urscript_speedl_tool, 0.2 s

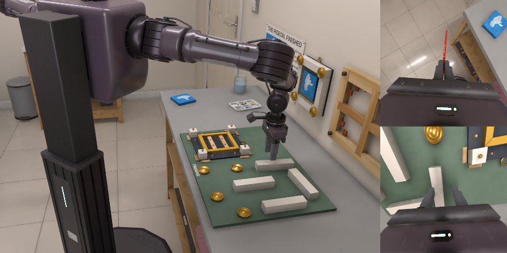R 299 657 1025, 0 100 0, -13 0 99, 46. L -366 527 1538, 16 91 39, 92 0 -39, 3. Base. Camera 725, 0 47 88, 100 -1 0

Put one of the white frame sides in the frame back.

speedl(in_tool([-0.062, -0.078, 0.018, -0.02, 0.00, 0.03]), a=5) # right
rq_move(149) # right
speedl(in_tool([0.000, 0.002, -0.001, 0.00, 0.00, 0.00]), a=5) # left
rq_move(255) # left
set_base([0.000, 0.000, 0.00])
